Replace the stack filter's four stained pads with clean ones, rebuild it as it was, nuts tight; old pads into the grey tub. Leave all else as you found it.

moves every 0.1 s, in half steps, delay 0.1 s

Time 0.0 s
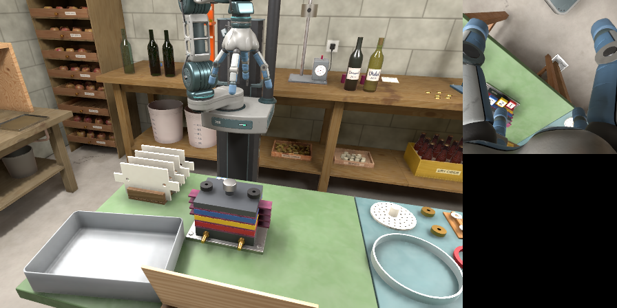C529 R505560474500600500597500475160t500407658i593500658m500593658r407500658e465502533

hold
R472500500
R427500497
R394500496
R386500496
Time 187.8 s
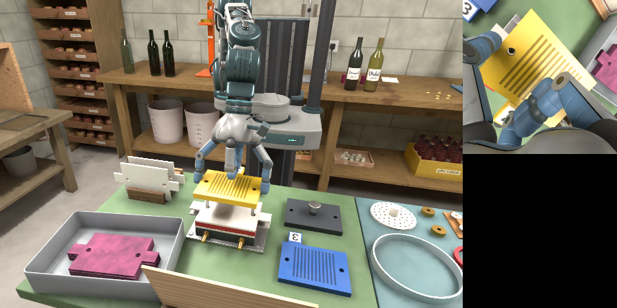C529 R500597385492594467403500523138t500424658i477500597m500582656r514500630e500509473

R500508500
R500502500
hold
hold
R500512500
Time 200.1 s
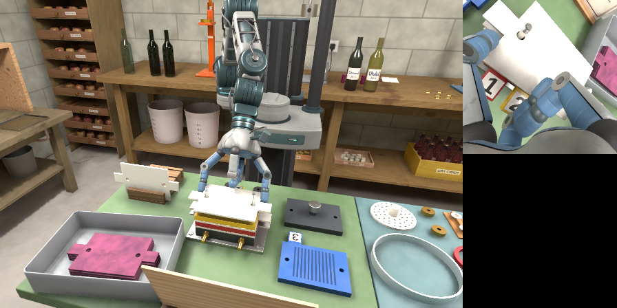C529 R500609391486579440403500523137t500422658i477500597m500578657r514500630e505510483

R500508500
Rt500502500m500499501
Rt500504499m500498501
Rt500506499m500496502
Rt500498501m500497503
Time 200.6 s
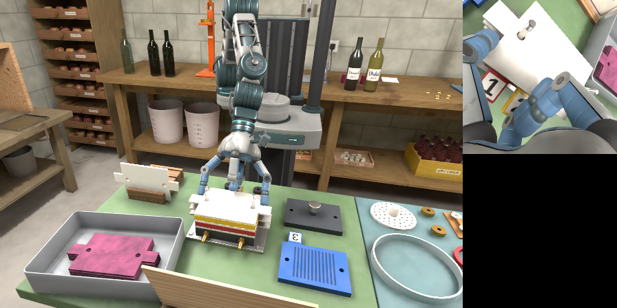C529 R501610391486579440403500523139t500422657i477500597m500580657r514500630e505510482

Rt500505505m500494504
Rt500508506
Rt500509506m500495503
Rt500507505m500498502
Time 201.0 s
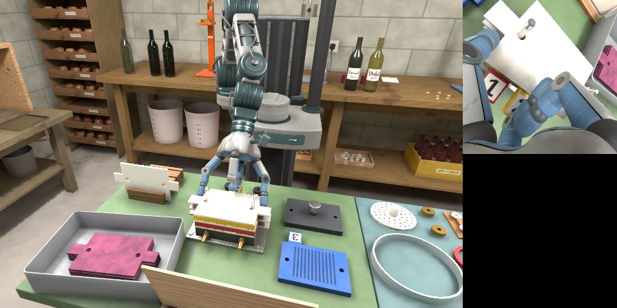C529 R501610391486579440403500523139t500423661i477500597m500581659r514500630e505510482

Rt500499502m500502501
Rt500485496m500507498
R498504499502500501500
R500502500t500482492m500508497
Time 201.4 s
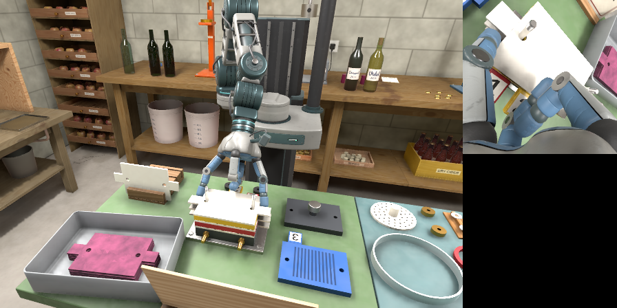C529 R500610391486579440403500523151t500415661i477500597m500585659r514500630e505510482

Rt500493496
Rt500498499m500503499
Rt500502501
Rt500502501
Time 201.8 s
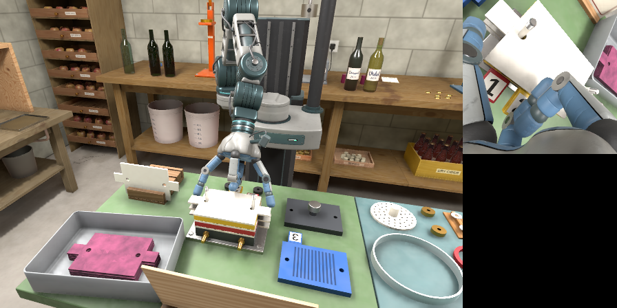C529 R500610391486579440403500523160t500405657i477500597m500591657r514500630e505510482

R500496500
R500478500
R501454498
R509428492501500498500
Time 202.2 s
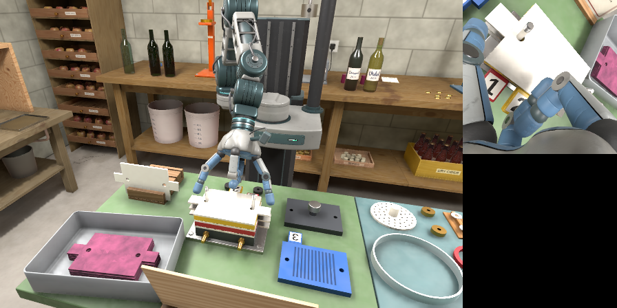C529 R501606391486579440403500523160t500406657i477500597m500591657r514500630e505508485

R520412483504500498500
R548434462510500498500e510498488
R575472441515500497500
R589496428518500497500
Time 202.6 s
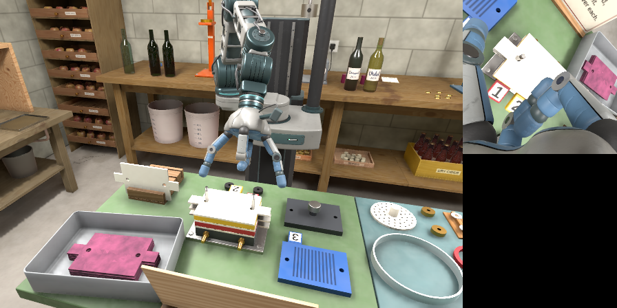C529 R510593383487583446403500523160t500406657i477500597m500591657r514500630e506507482

R590500426518502497500
R589500428517502496500
R591502428517500496500
R589510428517500496500
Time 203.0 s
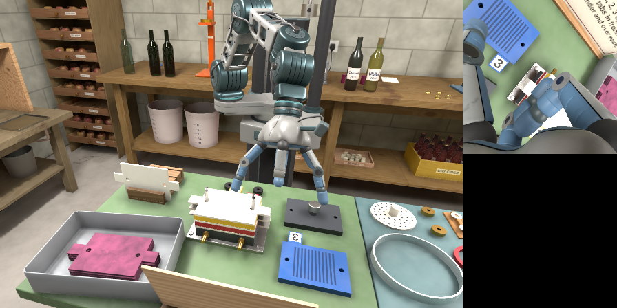C529 R529593368490590458403500524160t500406657i477500597m500591657r514500630e515514460

R585520433515500497500
R568550447513500497500e545552421
R548578464507500498500e533556442
R521580484
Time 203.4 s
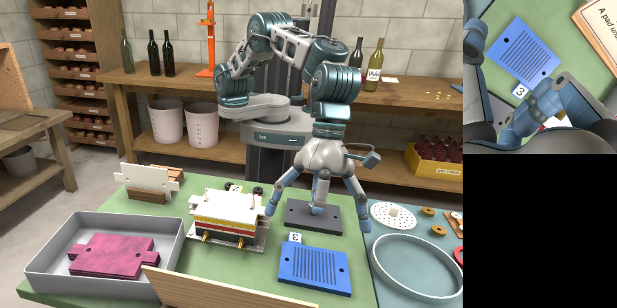C529 R544603356491594467403499524160t500406657i477500597m500591657r514500630e525525443

R507564495
R499538502
hold
hold
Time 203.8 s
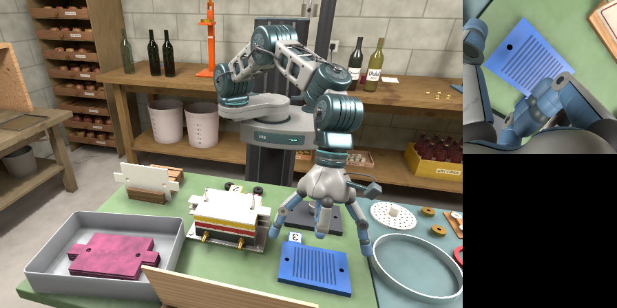C529 R545612356491594467403500524160t500406657i477500597m500591657r514500630e526528441

R500500500501498498500
hold
R500500500500500500500
hold
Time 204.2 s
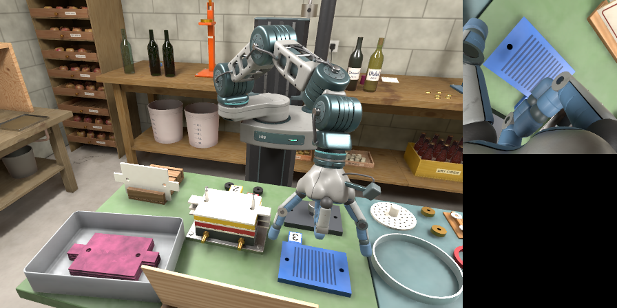C529 R545612356492594467403500523160t500406657i477500597m500591657r514500630e526528441

hold
R501536498
R501568498
R500574497
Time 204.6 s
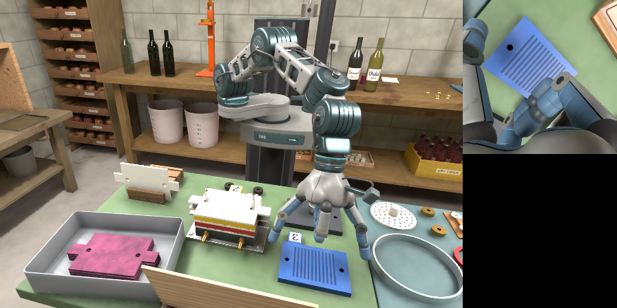C529 R545619356492594467403500524160t500406657i477500597m500591657r514500630e526531439

R500556500
R499532502
hold
R500500500
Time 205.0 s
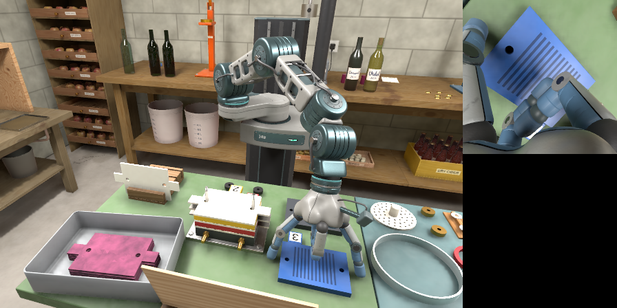C529 R545627355492594467403500524160t500406657i477500597m500591657r514500630e527535437

hold
Rt500505500m500497500
hold
Rt500506500m500497500
Rt500509500m500496500
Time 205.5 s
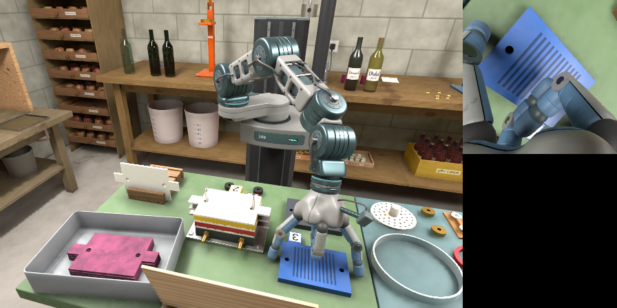C529 R545627356492594467403500524158t500411657i477500597m500588657r514500630e527535437

Rt500510500m500495500
Rt500509500m500495500
Rm500494500
Rt500504500m500494500
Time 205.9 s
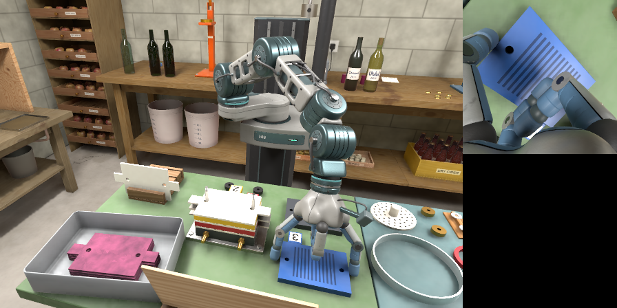C529 R545627356492594467403500523142t500422658i477500597m500583658r514500630e527535437

Rt500503500m500493500
Rt500504500m500492500
Rm500489501
Rt500505500m500487501
Rt500506501m500483502
R500496500t500507502m500482502
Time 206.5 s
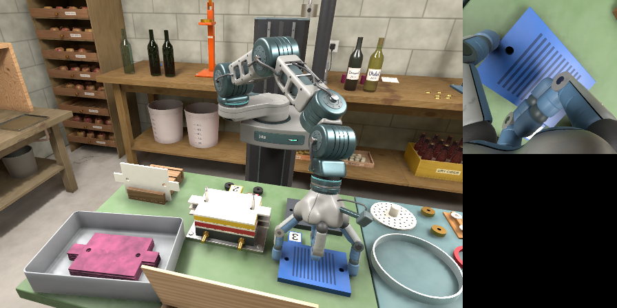C529 R545627355492594467403500524138t500422657i477500597m500579657r514500630e527535437

R500488500500502500500
R500472500
R500436500e494478513
R500402500
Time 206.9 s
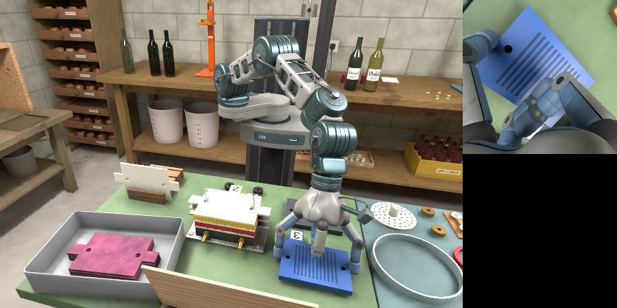C529 R545623355492594467403500524137t500420657i477500597m500577657r514500630e526532439

R499384502
R496386502
R479396513
R457410527
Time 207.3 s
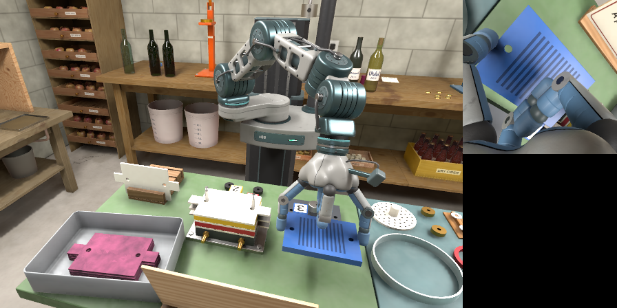C529 R544599356492594467403500524137t500420657i477500597m500577657r514500630e524522444

R430442543
R413474555
R405492561
R405498561e445478569
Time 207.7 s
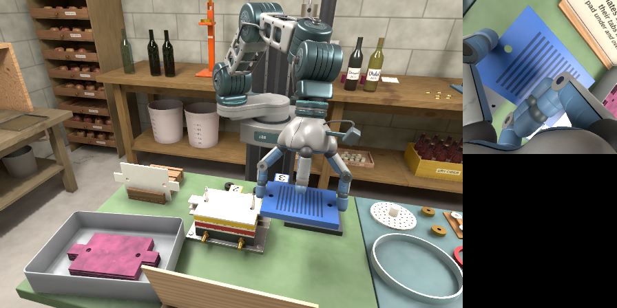C529 R529589366492594466403500524137t500420657i477500597m500577657r514500630e513513457

R405500561e449482567
R405500561e453482565
R410504558
R420514553
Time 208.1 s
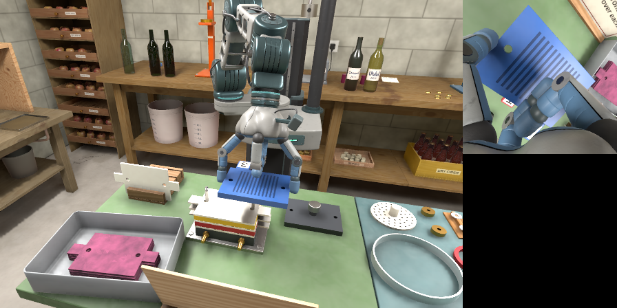C529 R508589379492594466403500524137t500420657i477500597m500577657r514500630e503509471

R448522532
R480524512
R500518500502498501500
hold
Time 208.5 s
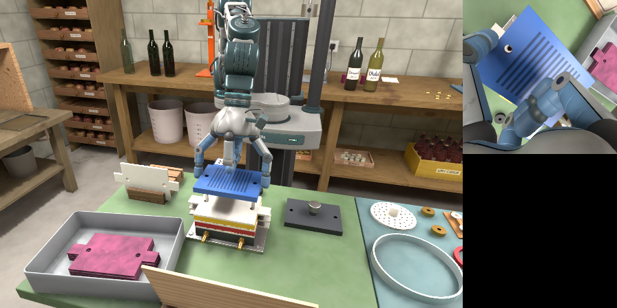C529 R499593385492594467403500524137t500420657i477500597m500577657r514500630e500509475

R499498502
hold
hold
R498502499
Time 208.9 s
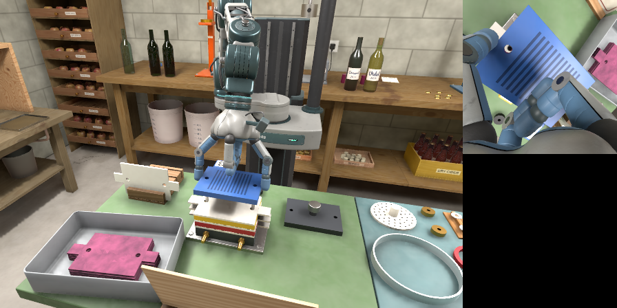C529 R499594385492594467403500523137t500420657i477500597m500577657r514500630e500509474

R496506499
R496510499
R498514499
R500516500
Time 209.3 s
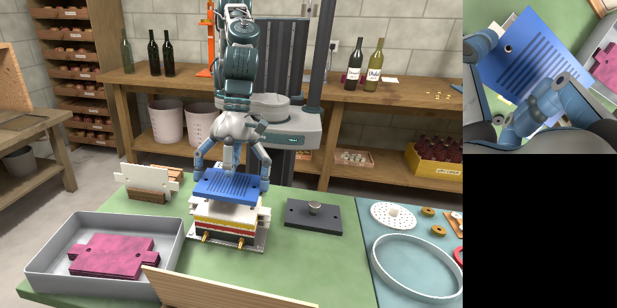C529 R499596385492594467403500523137t500420657i477500597m500577657r514500630e500510474

R502516501
hold
R500502500
hold
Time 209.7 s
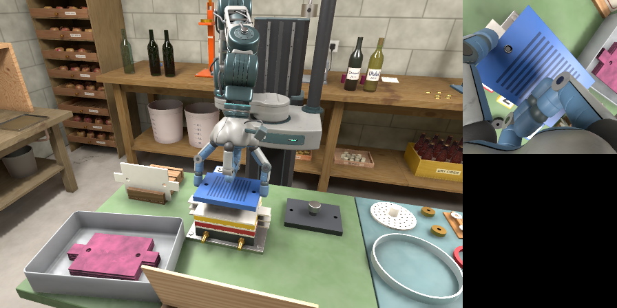C529 R499598385492594467403500523137t500420657i477500597m500577657r514500630e500510473

hold
R500518500
R502536501
R500540503
